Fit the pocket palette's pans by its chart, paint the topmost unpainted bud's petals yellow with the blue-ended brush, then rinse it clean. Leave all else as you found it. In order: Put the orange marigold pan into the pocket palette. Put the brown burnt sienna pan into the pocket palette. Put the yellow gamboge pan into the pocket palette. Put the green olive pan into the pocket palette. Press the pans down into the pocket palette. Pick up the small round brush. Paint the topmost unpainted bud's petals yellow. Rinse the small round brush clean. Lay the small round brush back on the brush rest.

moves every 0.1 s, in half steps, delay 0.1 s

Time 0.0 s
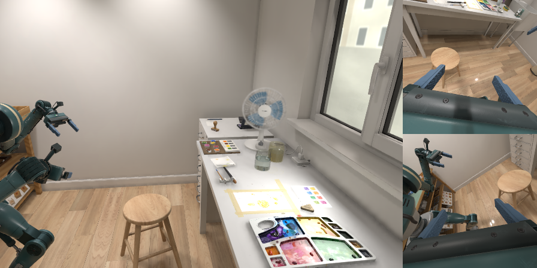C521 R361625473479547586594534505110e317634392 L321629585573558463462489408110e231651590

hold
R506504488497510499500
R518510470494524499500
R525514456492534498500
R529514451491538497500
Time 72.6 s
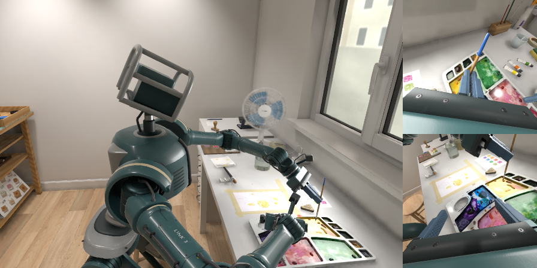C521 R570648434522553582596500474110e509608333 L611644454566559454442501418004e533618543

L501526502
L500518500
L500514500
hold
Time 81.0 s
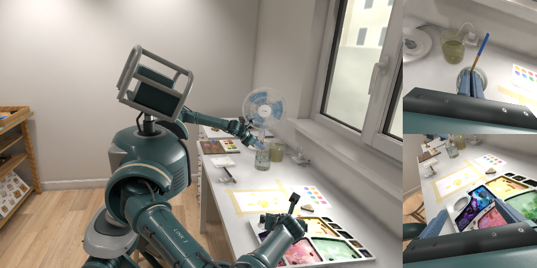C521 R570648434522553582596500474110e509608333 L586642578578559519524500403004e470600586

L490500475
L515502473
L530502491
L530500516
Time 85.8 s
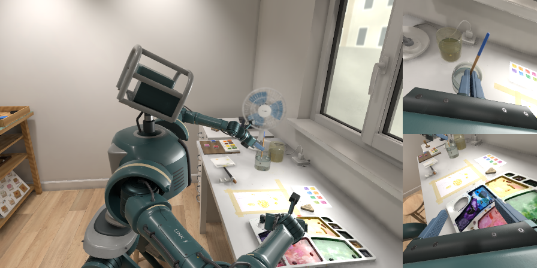C521 R570648434522553582596500474110e509608333 L586642573578559519524500403004e470600586

L508500529
L484498530
L471498510
L471500486
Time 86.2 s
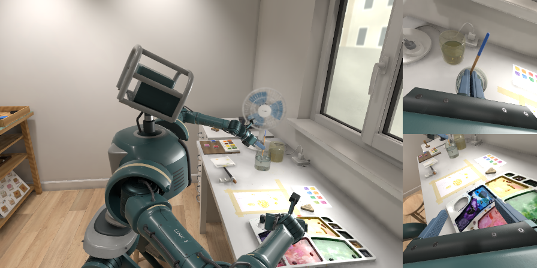C521 R570648434522553582596500474110e509608333 L586642579578559520524500403004e471600586

L491502470
L514502471
L530500491
L530500516
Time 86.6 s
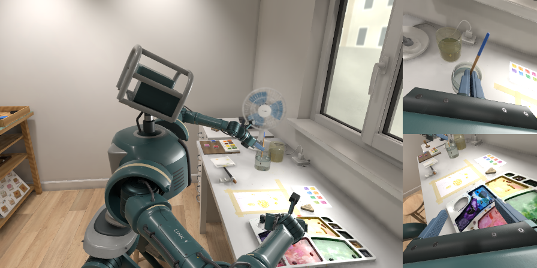C521 R570648434522553582596500474110e509608333 L586643573578559519524500403004e470600586

L509498528
L486498529
L471498510
L471502486
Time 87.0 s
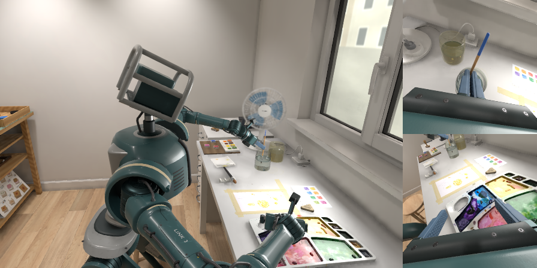C521 R570648434522553582596500474110e509608333 L586642579578559520524500403004e471600586

L490502471
L513502469
L530500491
L530500516
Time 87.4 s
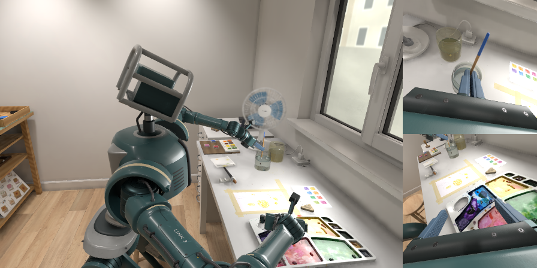C521 R570648434522553582596500474110e509608333 L587642574578559520524500403004e472601586

L508500529
L485500527
L471500510
L471500486
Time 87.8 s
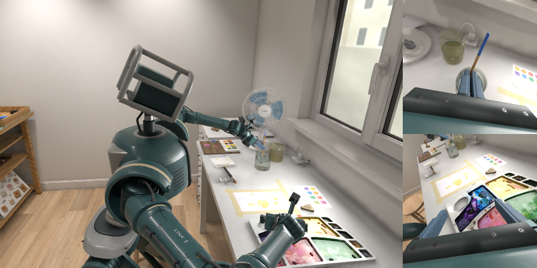C521 R570648434522553582596500474110e509608333 L586643578578559520524500403004e471600586

L491500472
L514500471
L530500491
L529500514
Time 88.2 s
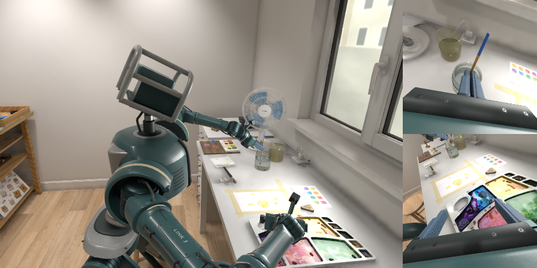C521 R570648434522553582596500474110e509608333 L586643573578559519524500403004e470600586

L509500528
L486498529
L471498510
L469500487
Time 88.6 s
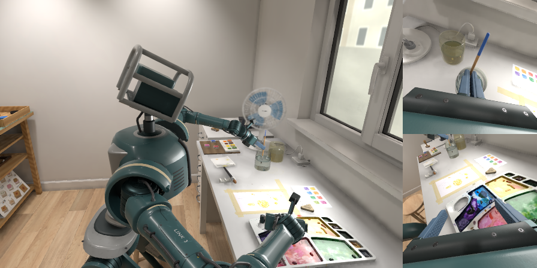C521 R570648434522553582596500474110e509608333 L586642579578559520524500403004e471600586

L491502470
L514502471
L530500491
L529500514
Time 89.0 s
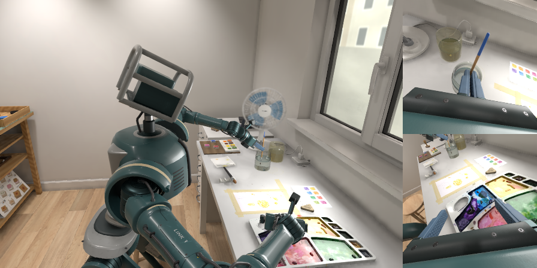C521 R570648434522553582596500474110e509608333 L586643573578559519524500403004e470600586

L509498528
L486498529
L471498510
L469500487
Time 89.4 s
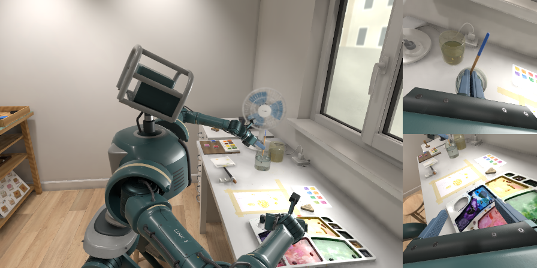C521 R570648434522553582596500474110e509608333 L585642578578559519524500403004e469599586

L490502475
L513502476
L519502492
L510498510
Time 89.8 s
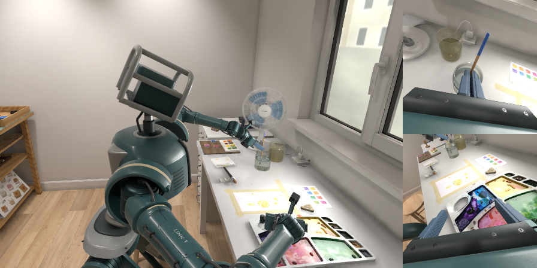C521 R570648434522553582596500474110e509608333 L586643574578559519524500403004e470600586

L502498513
hold
hold
hold
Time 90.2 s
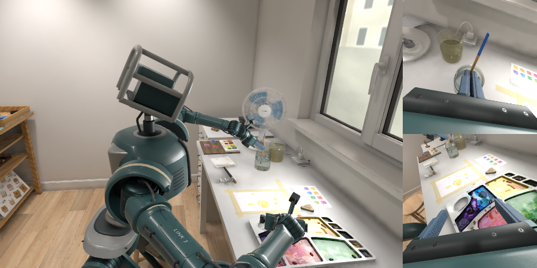C521 R570648434522553582596500474110e509608333 L586642576578559519524500403004e471600586

L500498500
L500494500
L500492500
L499492498
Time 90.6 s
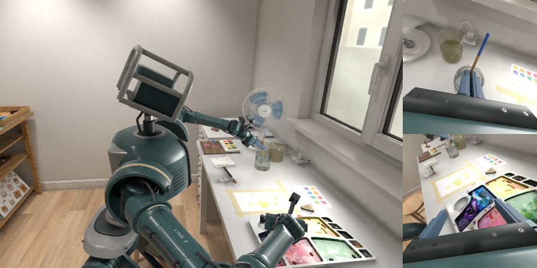C521 R570648434522553582596500474110e509608333 L586642576578559519524500403004e471600586

L500492500
L500492500
L500492500
L500492500
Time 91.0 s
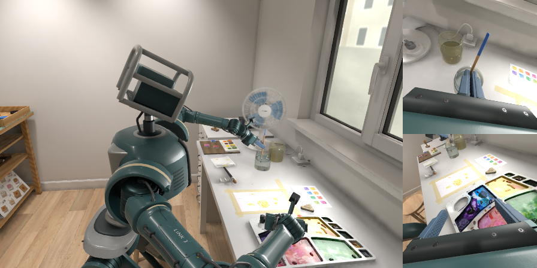C521 R570648434522553582596500474110e509608333 L586640576578559519524500403004e470600586

L500492500
L501492502
L500490500
L500490500
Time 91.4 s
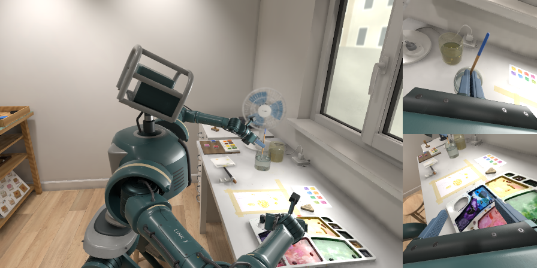C521 R570648434522553582596500474110e509608333 L586639576578559519524500403004e470600586

L500492500
L500494500
L500494500
L500492500
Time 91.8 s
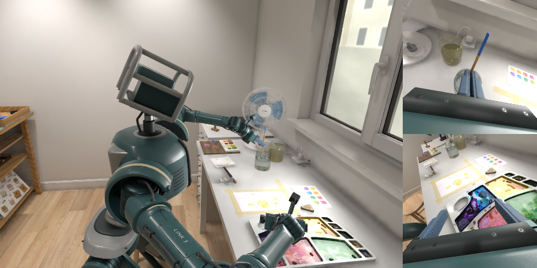C521 R570648434522553582596500474110e509608333 L586637576578559519524500403004e470599586

L500492500
L500492500
L500492500
L500492500
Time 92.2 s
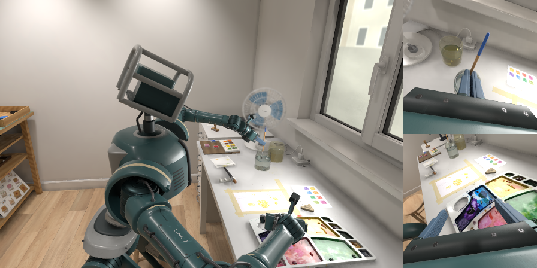C521 R570648434522553582596500474110e509608333 L586635576578559519524500403004e470599586

L500492500
L500492500
L500492500
L500492500
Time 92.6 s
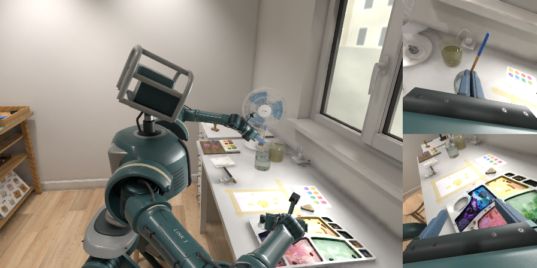C521 R570648434522553582596500474110e509608333 L586634576578559519524500403004e470599586

L500492500
L500492500
L500492500
L500492500
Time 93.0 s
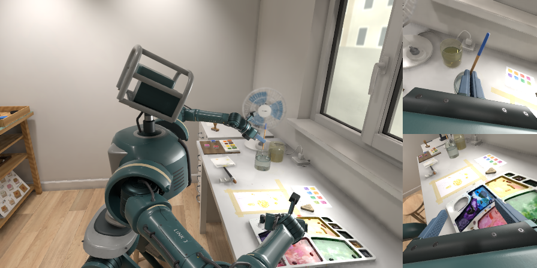C521 R570648434522553582596500474110e509608333 L586632576578559519524500403004e470599586

L500492500
L500492500
L500492500
L500494500
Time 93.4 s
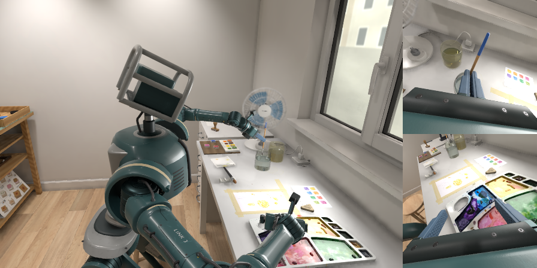C521 R570648434522553582596500474110e509608333 L586630576578559519524500403004e470599586

L500496500
hold
hold
hold
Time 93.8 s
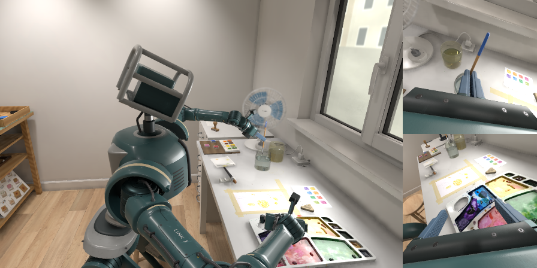C521 R570648434522553582596500474110e509608333 L586629576578559519524500403004e470599586

L500464500
L502430496
L506420474500504500500
L511440446500510500500
